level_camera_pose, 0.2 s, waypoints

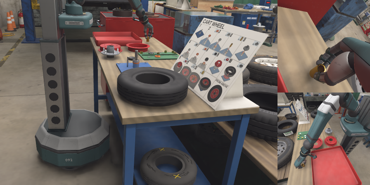R 98 411 2214, 0 100 0, 75 0 66, 16, tips 14 29 124, 24 59 126, 7 61 125. Base. Camera 1261, 2 39 92, 100 -5 0
R525603804500600500575500566016t500500500i500500500m500500500 B500500500

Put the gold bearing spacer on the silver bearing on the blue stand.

R524594803500600500575500566001t502511497i499493498m500496498
